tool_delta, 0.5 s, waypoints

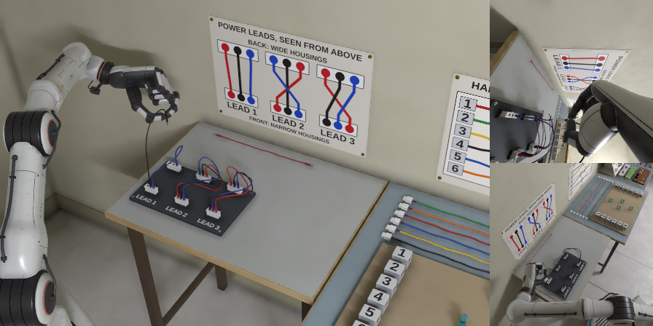R -278 1048 1464, 50 56 -66, 85 -14 52, 0, tips 24 56 154, 27 77 157, 10 64 89, -14 61 79, -31 59 72. Base. Camera 2030, -4 64 77, 100 6 0

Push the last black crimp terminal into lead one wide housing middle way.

R585491556483477473500t502509496i502491495m500499500r500500500l501500500
